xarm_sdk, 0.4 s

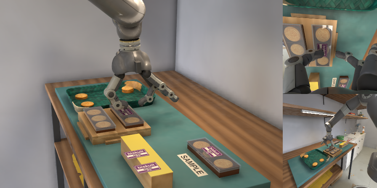R 618 49 76, 5 0 -100, 100 -4 5, 33, tips 0 -29 158, 30 125 157, 0 27 160, -30 125 157. Base. Camera 225 -897 467, 38 86 -33, 91 -40 0
arm.set_servo_cartesian([617.8, 48.6, 76.2, 177.3, 0.0, 87.7])
arm.set_gripper_position(182)
arm.move_thumb(0.0, -29.2, 157.9)
arm.move_index(30.3, 124.6, 157.2)
arm.move_middle(0.0, 26.8, 160.2)
arm.move_ring(-30.3, 124.9, 156.7)
base.move(0.0, 0.0, 0.0)

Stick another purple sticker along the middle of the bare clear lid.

arm.set_servo_cartesian([615.6, 41.7, 82.7, 177.3, 0.0, 90.2])
arm.set_gripper_position(202)
arm.move_thumb(0.0, -31.3, 157.9)
arm.move_index(30.3, 124.6, 157.4)
arm.move_middle(0.0, 29.8, 160.2)
arm.move_ring(-30.3, 125.8, 156.0)
